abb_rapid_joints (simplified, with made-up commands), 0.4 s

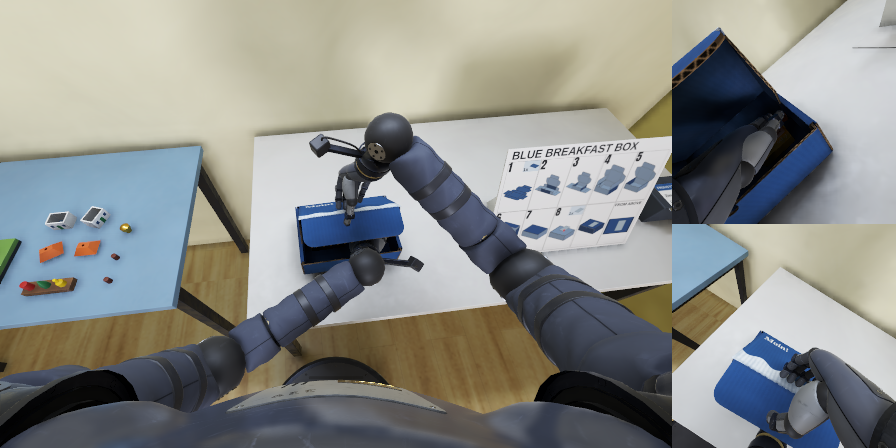R joints 40 16 -45 104 40 -101 49, 467 -18 213, -42 14 -89, 90 19 -40, 50, tips 15 15 124, 21 79 125, 4 80 126, -13 80 122, -27 82 109. L joints 14 -2 -56 82 -22 -66 60, 456 -93 19, 6 -7 -100, -100 5 -6, 29, tips 55 -104 74, 27 -144 97, 4 -152 104, -18 -144 97, -40 -123 85. Torso joints 809. Base. Head 0 58. Camera 119 0 725, 53 0 -85, 0 -100 0
T_ROB_R: MoveAbsJ [39.6,15.6,-44.5,103.9,40.5,-101.1,49.3], v10, fine, tool0;
T_ROB_R: g_MoveTo 49.8;
T_ROB_R: Set_thumb [15.1,14.6,124.1];
T_ROB_R: Set_index [20.8,79.3,125.2];
T_ROB_R: Set_middle [4.1,79.6,125.6];
T_ROB_R: Set_ring [-12.6,80.1,121.6];
T_ROB_R: Set_little [-27.1,82.1,109.0];
T_ROB_L: MoveAbsJ [14.4,-2.2,-56.0,82.2,-21.6,-65.9,60.5], v10, fine, tool0;
T_ROB_L: g_MoveTo 28.9;
T_ROB_L: Set_thumb [55.1,-103.8,74.1];
T_ROB_L: Set_index [27.0,-143.6,96.9];
T_ROB_L: Set_middle [4.2,-151.7,104.2];
T_ROB_L: Set_ring [-17.9,-144.3,97.3];
T_ROB_L: Set_little [-40.2,-123.1,84.9];
Set_torso [809.0];
Set_base [0.0,0.0,0.0];
Set_head [0.1,58.3];

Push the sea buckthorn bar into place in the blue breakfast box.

T_ROB_R: MoveAbsJ [39.7,15.6,-44.5,103.9,40.5,-101.2,49.3], v10, fine, tool0;
T_ROB_R: g_MoveTo 49.7;
T_ROB_R: Set_thumb [15.3,14.5,124.1];
T_ROB_R: Set_middle [4.1,78.9,125.7];
T_ROB_R: Set_ring [-12.6,79.9,121.6];
T_ROB_R: Set_little [-27.2,81.9,109.0];
T_ROB_L: MoveAbsJ [16.8,-2.3,-57.7,80.2,-18.9,-67.0,62.5], v30, fine, tool0;
T_ROB_L: g_MoveTo 29.2;
T_ROB_L: Set_thumb [55.9,-103.4,74.6];
T_ROB_L: Set_index [27.0,-143.4,96.1];
T_ROB_L: Set_middle [4.7,-153.2,102.3];
T_ROB_L: Set_ring [-17.1,-145.0,97.7];
T_ROB_L: Set_little [-40.3,-123.1,84.9];
Set_torso [808.1];
